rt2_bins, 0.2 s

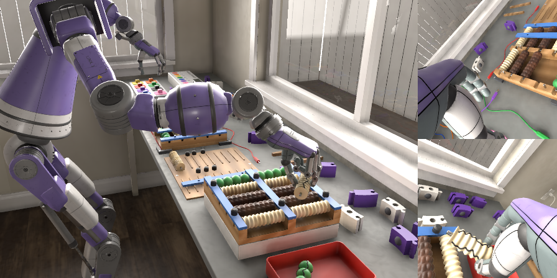R 499 -641 160, 13 -12 -98, 74 -64 18, 13, tips 15 27 124, 16 64 126, 6 45 63, -10 42 56. L 350 358 196, 0 0 -100, -86 51 0, 61, tips 15 -9 124, 21 -85 125, 4 -85 125, -12 -85 122. Base. Camera 33 -1341 611, 30 87 -39, 95 -32 -1

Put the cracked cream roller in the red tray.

0 128 128 128 128 128 128 255 128 128 128 128 128 128 128 128 128 128 128 128 128 128 128 128 128 128 93 128 128 128 128 128 128 128 128 128 128 128 128 127 105 128
